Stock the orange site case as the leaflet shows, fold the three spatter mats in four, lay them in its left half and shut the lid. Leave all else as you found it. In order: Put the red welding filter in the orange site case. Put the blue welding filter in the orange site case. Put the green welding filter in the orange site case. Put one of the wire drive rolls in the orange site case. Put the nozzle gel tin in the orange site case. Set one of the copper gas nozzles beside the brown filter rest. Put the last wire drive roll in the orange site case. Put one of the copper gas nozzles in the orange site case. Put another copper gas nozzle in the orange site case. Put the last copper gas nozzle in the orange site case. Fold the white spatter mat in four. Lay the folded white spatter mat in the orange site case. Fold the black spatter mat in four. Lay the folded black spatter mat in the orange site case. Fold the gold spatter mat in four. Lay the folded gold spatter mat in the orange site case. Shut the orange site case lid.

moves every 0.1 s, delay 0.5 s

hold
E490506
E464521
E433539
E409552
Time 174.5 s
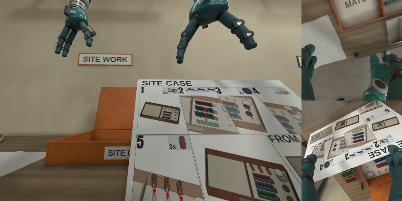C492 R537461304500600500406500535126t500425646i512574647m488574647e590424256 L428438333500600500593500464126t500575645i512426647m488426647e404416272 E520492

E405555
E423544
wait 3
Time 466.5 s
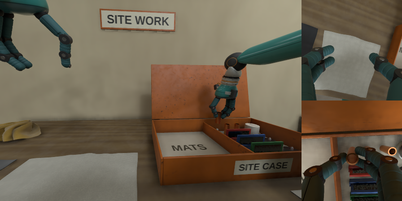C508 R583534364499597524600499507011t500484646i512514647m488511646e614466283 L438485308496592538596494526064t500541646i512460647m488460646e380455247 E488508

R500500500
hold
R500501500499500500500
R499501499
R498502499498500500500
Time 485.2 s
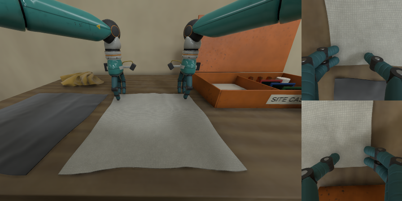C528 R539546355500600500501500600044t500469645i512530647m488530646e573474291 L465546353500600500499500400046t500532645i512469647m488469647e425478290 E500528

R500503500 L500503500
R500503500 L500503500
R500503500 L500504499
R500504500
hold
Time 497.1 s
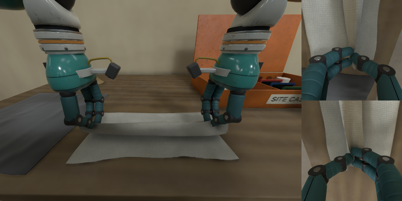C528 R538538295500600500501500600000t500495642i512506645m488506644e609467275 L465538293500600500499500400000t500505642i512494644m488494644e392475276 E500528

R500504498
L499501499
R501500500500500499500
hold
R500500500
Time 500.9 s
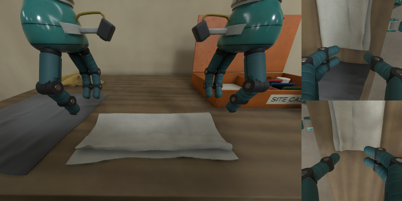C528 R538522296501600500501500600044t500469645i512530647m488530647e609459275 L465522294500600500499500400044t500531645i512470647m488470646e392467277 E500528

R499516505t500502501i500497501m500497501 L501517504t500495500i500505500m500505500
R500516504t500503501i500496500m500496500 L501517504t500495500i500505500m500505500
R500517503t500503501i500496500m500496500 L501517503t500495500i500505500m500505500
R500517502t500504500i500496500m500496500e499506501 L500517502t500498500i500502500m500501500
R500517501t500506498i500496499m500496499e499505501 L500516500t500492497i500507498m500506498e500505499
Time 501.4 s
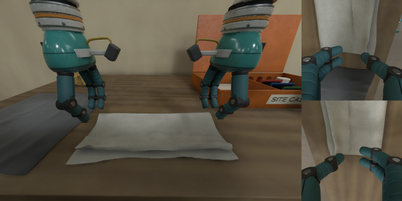C528 R538530298501600499501501600027t500478644i512522646m488522646e608463276 L465530296500600500499500400033t500525645i512475647m488475647e392471277 E500528

R500515500t500502500i500499500m500499500 L500514500t500499500i500502500m500502500
R500512500t500506498i500495499m500495499 L500512500t500495499i500504499m500504499
R500509500t500498501i500501501m500501501 L500510500t500502502i500499501m500500501
R500506500t500499501i500501501m500501501 L500507500t500502501
R500504500
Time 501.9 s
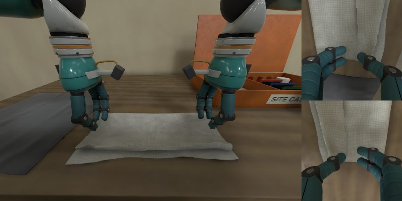C528 R538540300501600499501501600018t500481645i512517646m488517646e607468276 L466540298500600500499500400020t500518645i512482647m488481646e393476277 E500528

Rm500501500 L500501500
hold
hold
hold
R500501500 L500501500
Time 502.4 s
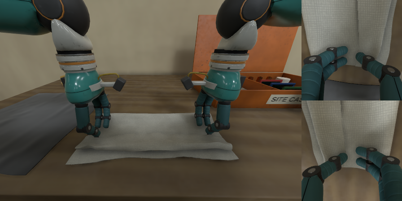C528 R538545300501600499501501600015t500483645i512516647m488515647e606471277 L466545298500600500499500400015t500516645i512485647m488484646e394479277 E500528

R500502500 L500502500
R500502500 L500502500
R500502500 L500502500
R500502500
R500502500 L500502500
R500502500
L500502500
R500501500 L500502500
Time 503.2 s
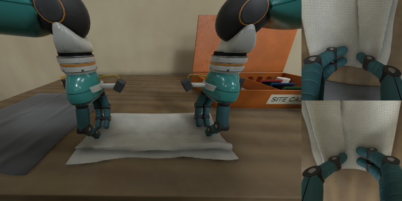C528 R538546300501600499501501600016t500483646i512516647m488516647e606472277 L466546298500600500499500400016t500517645i512484647m488484647e394479277 E500528

R500502500t500497500i500503500m500502500 L500502499t500502500i500497500m500498500
R500503499t500496500 L500502499
Rt500493500i500505500m500505500 L500502499t500506500i500495500m500495500
R500501498t500493500i500505500m500506500 L500502499
R500501498t500490501i500508500m500509501 L500502498t500509501i500495500m500492501
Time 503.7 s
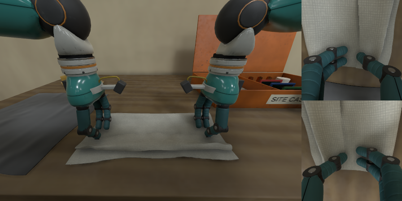C528 R538547300501600499501501600016t500483646i512516647m488516647e606472277 L466547298500600500499500400016t500517645i512484647m488484647e394480277 E500528

Rt500491501i500508500m500508501 L500501498t500509501m500492501
R500502499t500490501i500510500m500510501 Lt500511501i500493500m500490501
R500502498i500508500m500509500 L499501499t500510501i500495500m500490500
Rt500491500i500509500m500512500 L499502499t500511500i500495500m500489500
R501501499 L500502499t500508500m500491500
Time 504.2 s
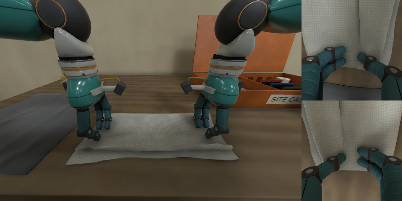C528 R538547300501600500501500600020t500481645i512518646m488518646e606472277 L466547298500600500499500400021t500519645i512481647m488482646e394480277 E500528

R501501499t500491500i500508500m500511500 L500501498t500509500i500496500m500490500
R500501498m500508501 Li500495500
Rt500493501i500508501m500510501 L499501499t500508500i500493500m500490500
R500502499t500502500i500499500m500500501 L499501499i500494500
R501502499t500503500i500499500m500500501 L500502499t500507500i500492500m500492500
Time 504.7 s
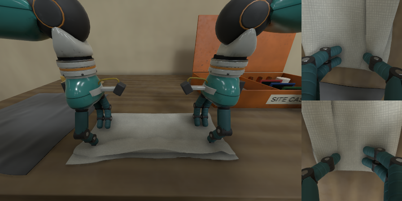C528 R538547299501600500501500600042t500469645i512529646m488528646e606472277 L466547297500600500498500400041t500530645i512474647m488472646e394480277 E500528

R501502499i500498500m500498500 L500501499t500504501i500493500
R500500498t500501500 L500501499t500506501i500490500m500493501
R500498498t500499500i500501500m500501500 L500502499i500491500
R500495499t500495500i500505500m500505500 L500501498t500507500i500490500m500493501
R500495499t500494500i500506500m500506500
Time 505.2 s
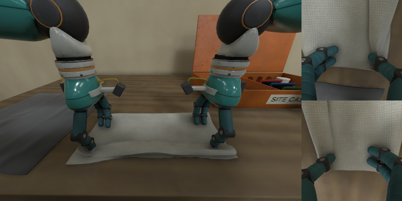C528 R538547298501600500501500600059t500461645i512537646m488536646e606472276 L466547296500600500498500400057t500539645i512468646m488463646e393480277 E500528

R500497499 Lt500503500i500499500m500497500
Rt500498500 Lt500493500i500508500m500505500
Lt500483498i500515499m500513499
Lt500474496i500521498m500520498
Lt500478495i500518497m500520497
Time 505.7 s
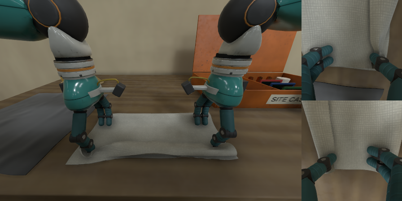C528 R538546298501600500501500600057t500462645i512536646m488537646e607472276 L466547295500600500498500400069t500543645i512456646m488457646e393480276 E500528

Lt500488498i500511499m500513499
Lt500496501i500506500m500507500
L500500500t500514504i500492502m500492502
Lt500523504i500482502m500480502
Lt500521502m500477501
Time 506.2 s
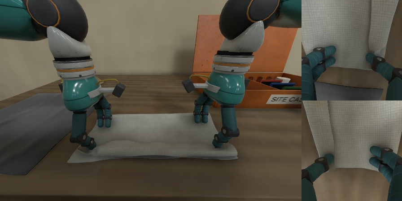C528 R538545297501600500501500600065t500458645i512541646m488541646e607472276 L466547295500600500498500400047t500530644i512467646m488465646e393480276 E500528

Lt500513501i500487501m500478501
Li500492500m500484500
Lt500504500i500494500m500488500
Lm500492500
Li500499500m500496500
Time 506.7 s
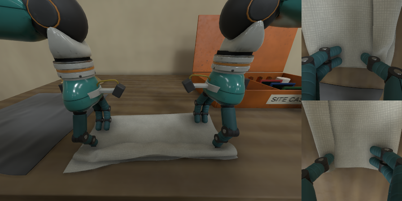C528 R538545297501600500501500600065t500458645i512541646m488541646e607471276 L466547295500600500498500400041t500530645i512471646m488472646e393480276 E500528

Lt500504500i500502500m500498500
Lm500499500
Lm500501500
Lm500501501
Rt500498500i500502500m500501500 Lt500506500i500499500m500500501
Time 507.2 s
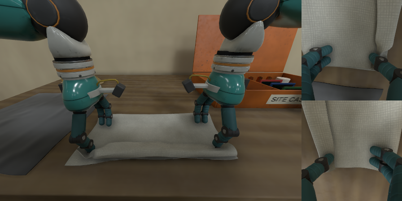C528 R538545297501600500501500600065t500458645i512541646m488541646e607472276 L466547295500600500499500400069t500542645i512458646m488453646e393480276 E500528

L499501499m500500501
R500500499m500502500 Lt500507500i500498500m500499500
R500500498t500497500i500503500m500504500 L499500498499499500500t500507500i500497500
R500501498t500499500i500501500m500502500 L499499497t500507500m500498500
R500501498t500495500i500505500m500505500 L499499497i500496500m500496500
R500500497t500499500i500501500m500501500 L499500498t500501500m500497500
R500500497t500494500i500507500m500506500 L499500497t500501500i500495500m500497500
R501501498t500499500i500501500m500501500 L499500497t500499500i500497500m500499500
R501501498t500493500i500507500m500507500 L500500497t500503500i500494500m500496500
R500500497t500499500i500501500m500501500 L500500497t500501500i500498500m500499500
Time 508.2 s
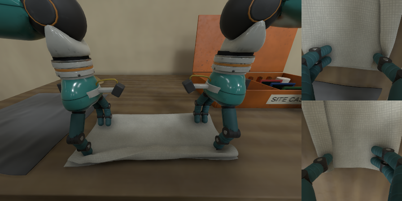C528 R538546297501600500501500600071t500455645i512543646m488544646e607472276 L466547294500600500499500400078t500550645i512455646m488453647e393480276 E500528

R500500497500500501500t500492500i500508500m500508500 L500500497t500506500i500494500m500495500
R500501497t500498500i500501500m500501500 L499500497t500501500i500499500m500499500
Rt500492500i500508500m500508500 L500500497t500507500i500493500m500493500
R500501498t500498500i500499500m500499500 L500500497t500502500i500499500m500499500
R500501497t500493500i500508500m500508500 L500500497t500508500i500493500m500493500
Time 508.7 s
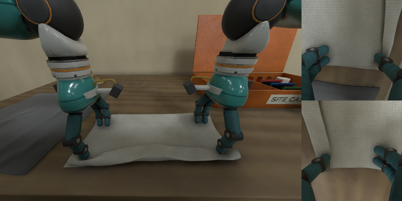C528 R538546295501600500501500600079t500451645i512548646m488548646e607472276 L465547293500600500499500400083t500551645i512451647m488450647e392480276 E500528

R500500497t500497500i500501500m500501500 L499500497t500502500i500499500m500499500
R500500497t500491500i500508500m500509500 L500500497t500508500i500492500m500492500
Rt500495500i500501500m500501500 L500500497t500504500i500499500m500499500
R500501498t500490499i500508500m500508500 L500501497t500510499i500492500m500492500
R500501497t500495499i500501500m500501500 L500501497t500505499i500499499m500499499
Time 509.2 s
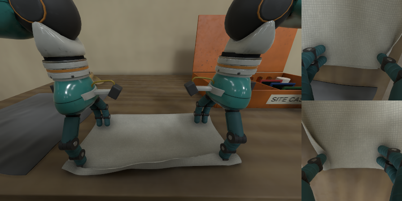C528 R538546294500600500501500600094t500444646i512555647m488555647e608472275 L465547292500600500500500400095t500556646i512444647m488444647e392480275 E500528

R500501497t500492499i500508500m500508500 L500500497t500509498i500493499m500493499
R500500498t500496499i500501500m500501500 Lt500504499i500499500m500499500
R500500499t500493499i500506500m500506500 L499500498t500507499i500494500m500494500
R500500499t500496500
Rt500499500 Lt500502500
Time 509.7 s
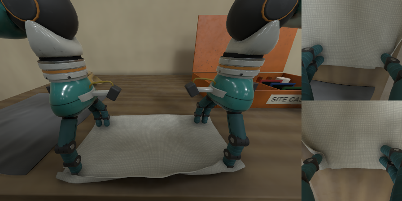C528 R538546293500600500501500600110t500434646i512561647m488561647e608472275 L465547290500600500499500400110t500565646i512438647m488438647e391480275 E500528

hold
Rt500502501 Lt500498501
hold
Rt500502501 Lt500498501
Rt500503501
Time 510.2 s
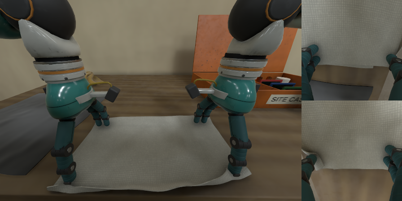C528 R538546292500600500501500600126t500424644i512569647m488569647e609472275 L465547289500600500499500400126t500575644i512431647m488431647e391480275 E500528

Rt500503501i500499500m500499500 Lt500498500
Rt500506502i500496501m500496501
Rt500509503i500493502m500494502 Lt500499500
Rt500507501i500495501
Rt500503501m500497501
Rt500499500i500500499m500500499
Rt500498499
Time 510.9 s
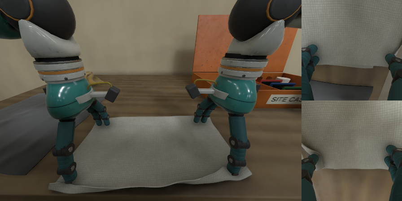C528 R538546292500600500501500600123t500429646i512569647m488570647e609472275 L465547289500600500499500400125t500572645i512430647m488430647e391480275 E500528

Rt500498499
Rt500499498
hold
hold
R500501499
R500500496
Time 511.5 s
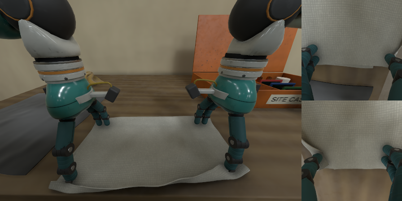C528 R538546292500600500501500600112t500435648i512564648m488565648e609472275 L465547289500600500499500400124t500571645i512430647m488430647e391480275 E500528

R500500494
R500500495
R500500495
R500500494500501500500
hold
R500500498
hold
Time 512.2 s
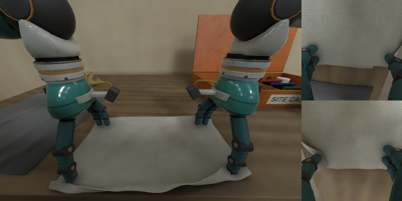C528 R538546290500600500501500600114t500434646i512565647m488566647e609472274 L465547289500600500499500400124t500571645i512430647m488430647e391480275 E500528

hold
hold
hold
R500500501499500500500 L500499500499500500500
R500499501497500500500 L500499501497500500500
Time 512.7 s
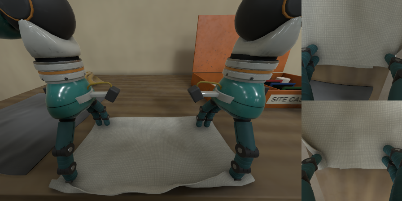C528 R538546288500600500502500600114t500434646i512565647m488566647e609473274 L465547289500600500499500400124t500571645i512430647m488430647e391480275 E500528

R500498501496500500500 L500498501495500500500
R500498502495500500500 L500497501494500500500
R500498502495499500500 L500497501495500500500
R500498501495500500500 L500498501495500500500
R500498501496500500500 L500498501496500500500
R500499501497500500500 L500498501
L500499501499500500500
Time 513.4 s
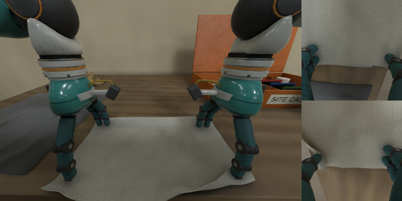C528 R538546288500600495502505600114t500434646i512565647m488566647e609472274 L465546289500600494499494400124t500571645i512430647m488430647e391480275 E500528

hold
hold
hold
R500500501 L500501501
R500500503 L499501503
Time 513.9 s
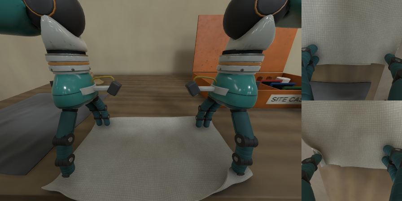C528 R538545289500599488501512599114t500434646i512565647m488566647e608472275 L465545289500599488499488401124t500571645i512430647m488430647e392479276 E500528

R500500505 L499500505
R500500507 L499500506
R500500507 L500500507
R500500507 L500500507
R500501508 L500501507
R500501507 L500501507
R500500507 L500500507
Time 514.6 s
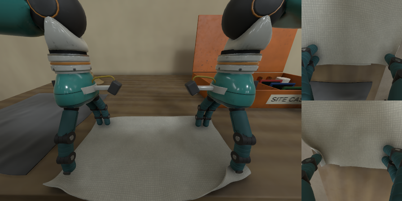C528 R538545290500599488501512599114t500434646i512565647m488565647e608472275 L465545290500599488499488401124t500571645i512430647m488430647e393479276 E500528

R500500507 L499500506
R499501507 L499501507
R499501507 L500501507
R500500507 L500500506i500499500
R501500506 L500500505
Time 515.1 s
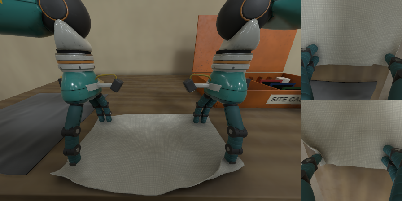C528 R538545294500599488501512599114t500434646i512565647m488565647e607472276 L464545294500599488499488401124t500571645i512430647m488430647e394479277 E500528

R501501504 L500501504
R500501503
L500500501
hold
R500500500
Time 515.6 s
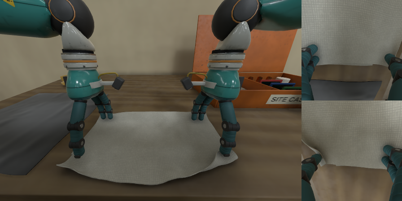C528 R538545297500599488501512599114t500434646i512565647m488565647e605473277 L464545297500599488499488401124t500571645i512430647m488430647e394479277 E500528

hold
Lm500501500
R500499500t500499500i500501500m500501500 L500499500
R500497500t500497500i500503500m500503500 L500496500t500499500
R500494500t500496499i500504499m500504499 L500493500t500495502i500503501m500503501
R500492500t500499499i500501499m500501499 L500492500t500497500i500503500m500502500
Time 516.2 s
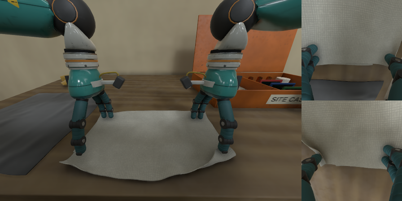C528 R538545299500599488501512599114t500434646i512565647m488565647e605473277 L464545299500599488499488401124t500571645i512430647m488430647e395479278 E500528

R500491499 L500492498t500495501i500503501m500504501
R500492498t500503500i500497500m500497500e502492500 L500493497t500489502i500508502m500509502
R500493498501500500500t500509502i500495501m500495501 L499493496t500499500i500500499m500501500
R500494497t500504500i500496500m500497500 L499493496t500494501i500506501m500505501
R500493496t500504501i500496501m500497501 L500493496501500500500t500503498i500499498m500499498
R501494495t500511502i500490502m500491502 L500494495t500500499i500502499m500501499
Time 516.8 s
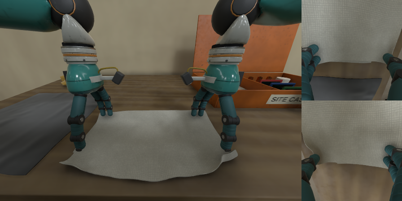C528 R538543299500599488501512599120t500431645i512568647m488568647e605472277 L464543299500599488499488401119t500568646i512432647m488432647e395478278 E500528

R501495495t500502500i500497500m500496500 L500495494501500500500t500500499i500501499m500501499
R500495495501500500500t500500499i500498499m500498499 L500495493t500497499i500504499m500504499
R500495494t500498498i500499498m500500498 L499495493501500500500t500497500i500504500
R500495493501500500500t500505499i500497499m500498499 L499496492t500493500i500508500m500507500
R500495493501500500500t500503500i500495500m500496500 L499496492501500500500t500492500i500505500
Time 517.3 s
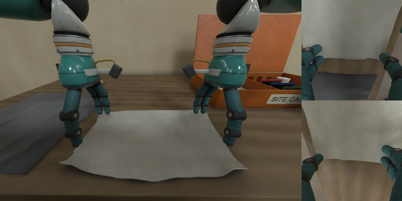C528 R538538297500599489501511599107t500438646i512562647m488563647e606468277 L464538296500599488499488401107t500562647i512437647m488438647e393476277 E500528

R500495493501500500500t500507500i500494500m500492500 L500496492t500491499i500508500m500506500
R500496493t500503500i500494500m500495500 L500496493t500493500i500505500m500505500
R500496493501500500500t500506500i500495500m500493500 L500496492501500500500t500494500i500508500m500508500
R500496493t500508500i500494500 L499496492t500495500i500505500m500505500
R500496492501500500500t500508500i500494500m500492500 L499496492501500500500t500494500i500508500m500508500
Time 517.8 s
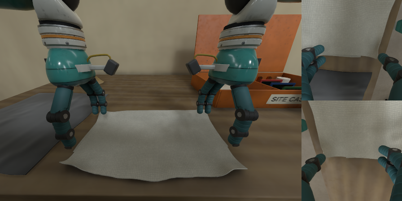C528 R538536294500600490501510600096t500443645i512556646m488557647e608467276 L464536292500600490499490400096t500557646i512444647m488444647e392474276 E500528

R501496492t500507500i500494500m500495500 L499496492t500494500i500505500m500505500
R501495493501500500500t500506500i500491500m500492500 L500495493501500500500t500493500i500508500m500508500
R500495493t500506500i500495500m500495500 L500495493t500494500i500505500m500505500
R500496493501500500500t500507500i500495500m500492500 L500496492501500500500i500505500m500505500
R500497494t500504500i500495500m500495500 L499497493t500495500i500505500m500505500
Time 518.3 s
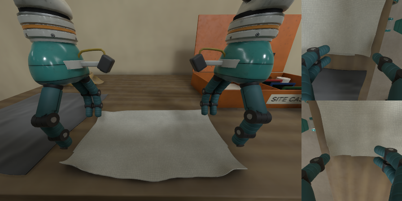C528 R538533290500600492501508600079t500452646i512547646m488549647e609465275 L463533288500600492499492400077t500547646i512453647m488453647e390473276 E500528

R500497495t500505500i500495500m500495500 L499497494t500495500i500505500m500505500
R500497496t500505500i500495500m500495500 L500498495t500495500i500505500m500505500
R500498497i500495500m500495500 L500499497t500499500i500501500m500501500
Rt500507499i500494500m500494499 L500499499t500492498i500506499m500506499
Rt500501500i500498500m500498500 Lt500499500i500503500m500503500
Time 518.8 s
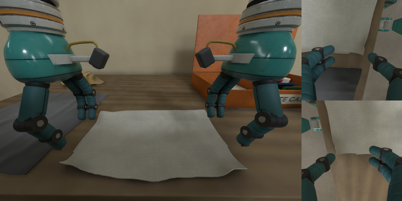C528 R538531286500600494501506600060t500461646i512539646m488539647e610464274 L463531284500600494499494400060t500539646i512461647m488461647e389472275 E500528

R501500500501500500500 Lt500494499i500504499m500504499
Lt500503501i500500501m500500501
R500500500500500500500
R500501499t500501500m500499500 L500501500501500500500t500502501i500500501m500500501
R500502497t500504499i500497499m500497499 L500502498i500501500m500501500
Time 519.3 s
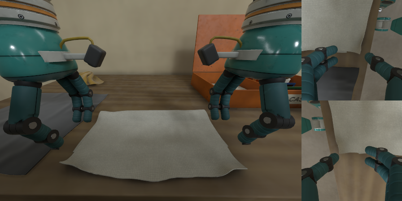C528 R538530284500600494501506600045t500469645i512531646m488532646e611463273 L463530282500600494499494400046t500531645i512468646m488467646e388471274 E500528

R500504495t500503500i500497500m500497500 L501505495t500497500i500503500m500504500
R499507492501500500500t500505499i500496499m500496499 L502508493501500500500t500494499i500505499m500505499
R499510490502500500500t500511498i500491499m500491499 L502509491t500496500i500504500m500504500
R499511489502500500500t500501500i500500501m500499500 L502510491502500500500t500495499i500504499m500504499
R500511488t500507498i500494499m500494499 L502511490t500489497i500509498m500509498
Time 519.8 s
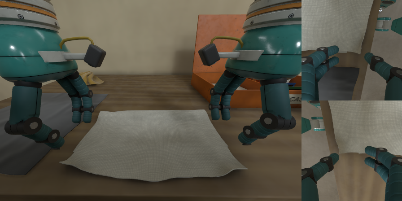C528 R538530284500600495501505600046t500468646i512532646m488532647e611463273 L463530282500600495499495400047t500532646i512469647m488468647e388471274 E500528

R500511488501500500500t500499501i500499501m500499501 L502511490502500500500t500498500i500502500m500502500
R499510489502500500500t500503500i500497500m500497500 L502511491t500492498i500506499m500506499
R499511490502500500500t500510497i500492498m500492498 L502511492501500500500t500501502i500501501m500501501
R500512491t500501500i500499500m500499500 L501511493501500500500t500495499i500504499m500504499e502505500
R500513494t500508498i500493498m500493498 L501512495t500503501i500500501m500499501e502505500
